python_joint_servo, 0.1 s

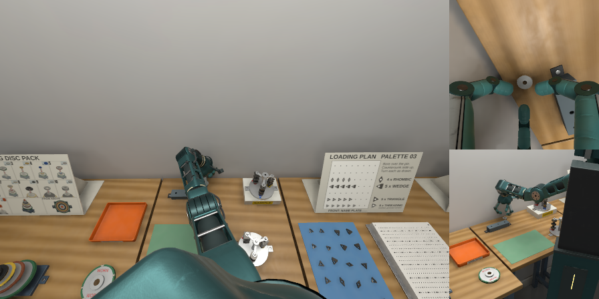R joints -71 47 43 -39 -79 -103, 322 502 896, 0 0 -100, -100 4 0, 37, tips 0 -27 136, 23 13 137, -23 13 136. Torso joints 738. Base. Head 50 46. Camera 82 62 1634, 45 53 -72, 76 -65 0
arm.servo_j([-1.243, 0.813, 0.752, -0.676, -1.383, -1.793])
arm.gripper.move(0.037)
arm.move_thumb(0.000, -0.027, 0.136)
arm.move_index(0.023, 0.013, 0.137)
arm.move_middle(-0.023, 0.013, 0.136)
torso.move(0.738)
base.move(0.000, 0.000, 0.000)
head.move(0.869, 0.803)

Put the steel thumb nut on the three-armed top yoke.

arm.servo_j([-1.243, 0.809, 0.784, -0.673, -1.405, -1.811])
arm.move_thumb(0.000, -0.027, 0.137)
torso.move(0.711)
head.move(0.867, 0.803)
